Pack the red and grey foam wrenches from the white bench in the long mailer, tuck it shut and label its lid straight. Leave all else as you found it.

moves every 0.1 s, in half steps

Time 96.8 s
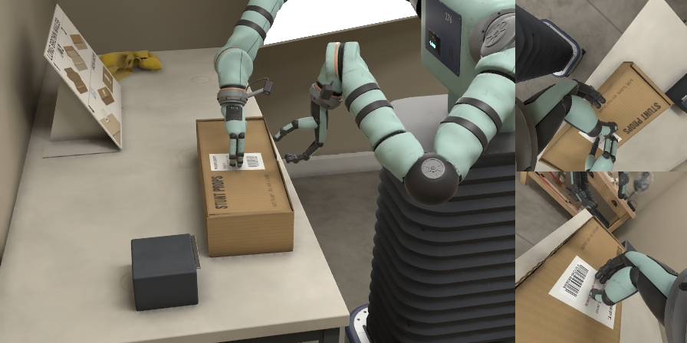C529 R491678582499600498500498400018t510525603i517556605m503555604e525595656 L516660559412547489454411494040t513487604i518434605m504434605e578650512

R538508507 L505466432497498507500e537492462
R538508507 L504474446499500504500
R538508507 L503480463499500504500
R536508507 L502488481
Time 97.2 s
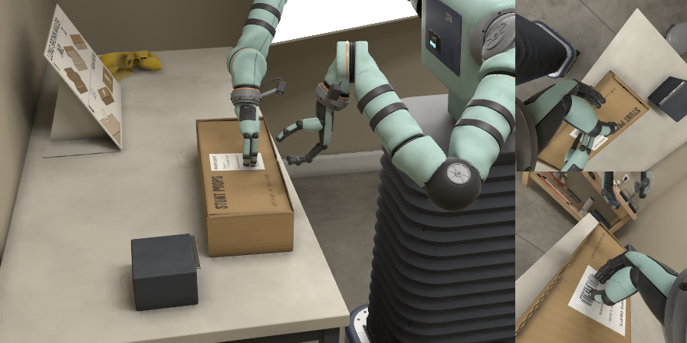C529 R499678583499600498499498400020t510523603i517556605m503556605e525591658 L517654546410542489458409494040t513487604i518434605m504434605e585648505

R532508508
R522508506
R511508504 L500496502
hold
hold
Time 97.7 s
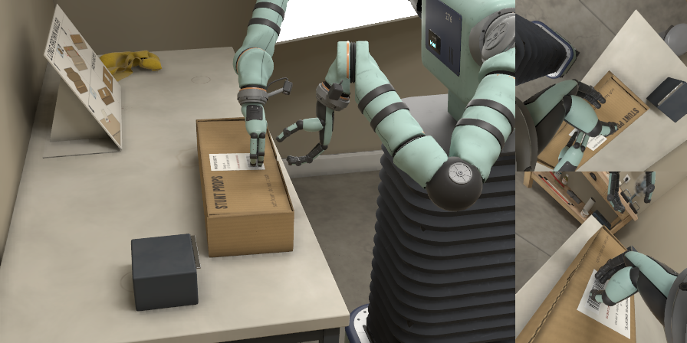C529 R502678583499600498500498400020t509524603i517557605m503556605e526589658 L517654546410542488458409495040t513487604i518434605m504434605e585648504

hold
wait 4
R505508515
R501508524
R491508526
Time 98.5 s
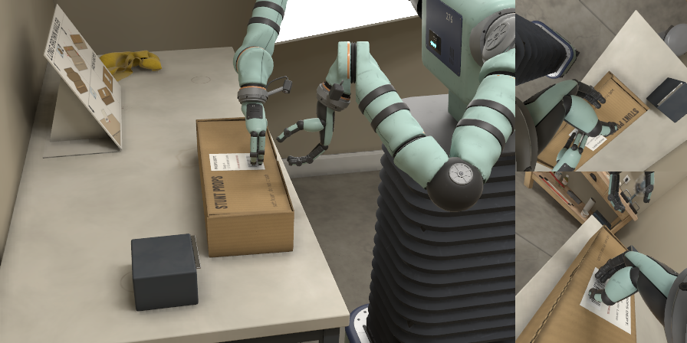C529 R502678586499600498500498400021t512524603i517557605m503558605e525589660 L517653546410542488458409494040t513487604i518434605m504434605e585648504

R484508522t501500501i500499500
R476508513m500499500 L499498504
R468508504t499500500
R467508500t498498500
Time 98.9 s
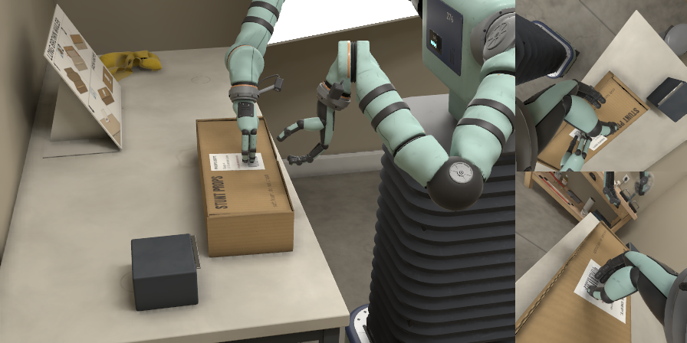C529 R497678587500600498500498400017t516526603i518555605m504556604e525591661 L517653546410542488458409495040t513487604i518434605m504434605e585648504

R469508500
R469508500t497496501i500501500
R469508500i500502501
R469508500
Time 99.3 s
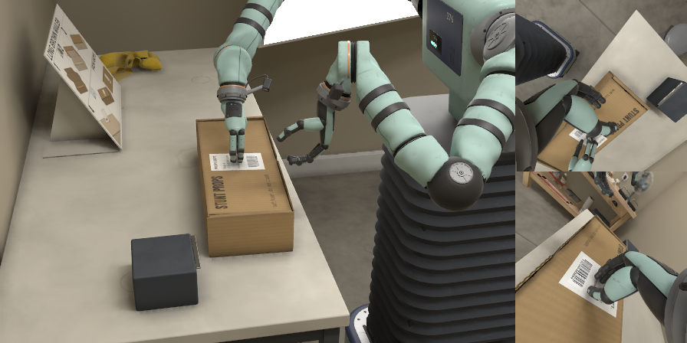C529 R491678586500600498500498400017t516525603i518555605m504556604e525595659 L517653546410542488458409495040t513487604i518434605m504434605e585648504

R467508500m500502501
R467508500
R469508500
R469508500
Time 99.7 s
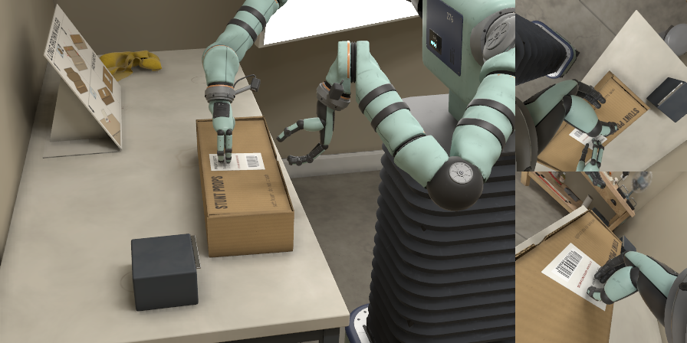C529 R484678585501600498500498400019t516524604i518555605m504556604e525599656 L517653546410542488458409495040t513487604i518434605m504434605e585648504

R471510500500502502500i500502500
R484510501
hold
R496510503
hold
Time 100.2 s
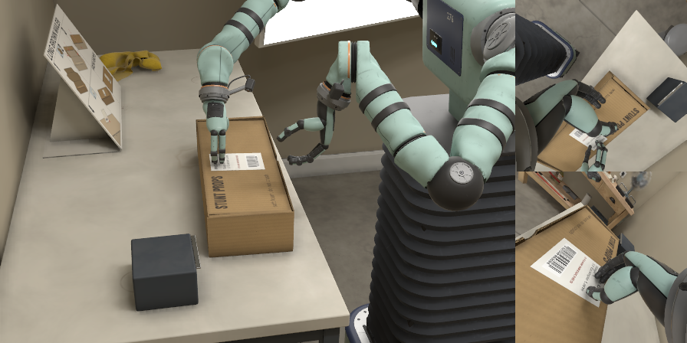C529 R482678585500600498499498400020t517524604i518556605m504556604e525601654 L517653546410542488458409495040t513487604i518434605m504434605e585648504

R496506503
R497486505t496498501
R500462510
R512448532t499495501i500504501m500504501
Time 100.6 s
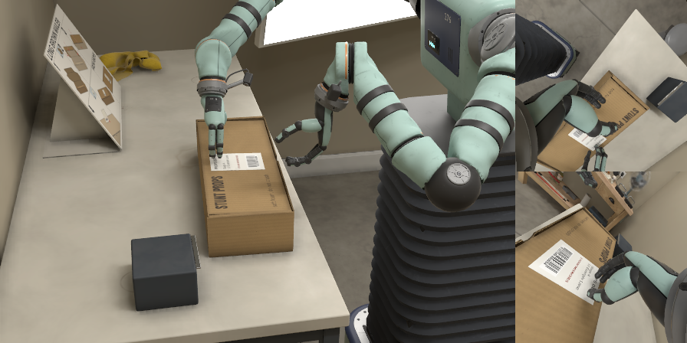C529 R481673586500600499499499400023t513522605i518557605m504557605e525598656 L516654546410542488458409494040t513487604i518434605m504434605e585648504

R528448560t499490500i500509500m500509500
R534452579t500487500i500512500m500512500
R535458585i500510500
R533462585m500505500
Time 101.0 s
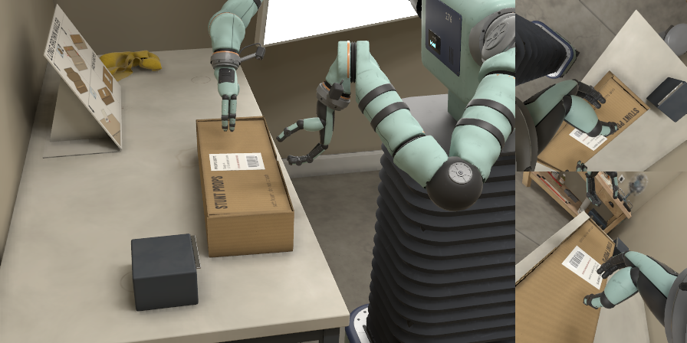C529 R488664603499600498499498400047t513510605i518569605m504569605e526583672 L517653546410542488458409495040t513487604i518434605m504434605e585648504

R531466584m500502500
R530468578
R528470568t500499500
R523474555
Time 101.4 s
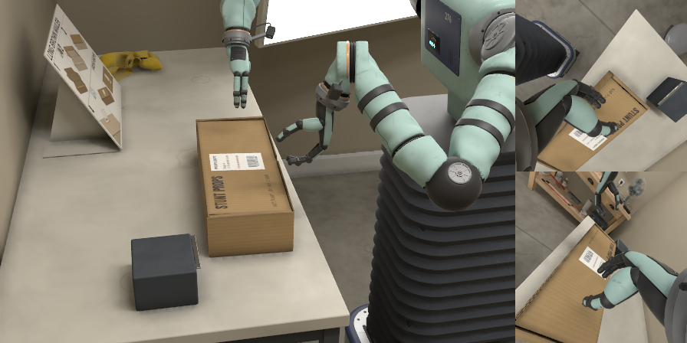C529 R493657619499600498499498400049t513508605i518570606m504570605e530574688 L516654546410542488458409495040t513487604i518434605m504434605e585648504

R516482540
R510490520
hold
hold
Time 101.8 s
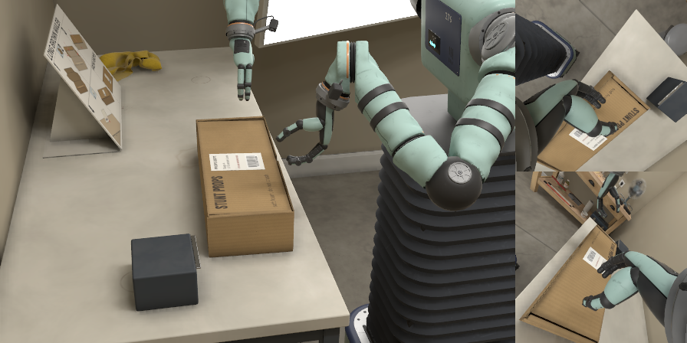C529 R495656623499600498499498400050t513508605i518570606m504570605e532572693 L517654546410542488458409495040t513487604i518434605m504434605e585648504

hold
R502498502
hold
hold
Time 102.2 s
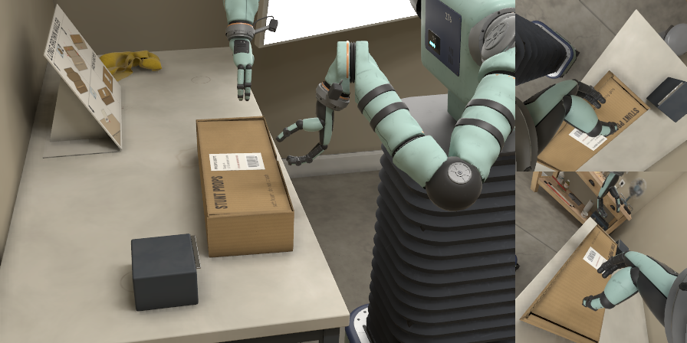C529 R495656623500600498499498400050t513508605i518570606m504570605e532572693 L517654546410542488458409495040t513487604i518434605m504434605e585648504

hold
hold
hold
hold
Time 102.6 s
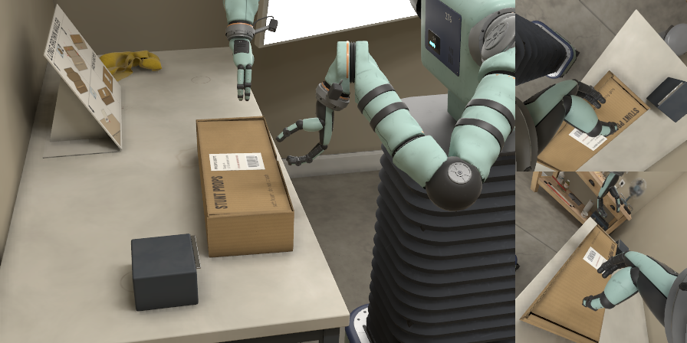C529 R495656623500600498499498400050t513508605i518570606m504570605e532572693 L516654546410542488458409495040t513487604i518434605m504434605e585648504

done
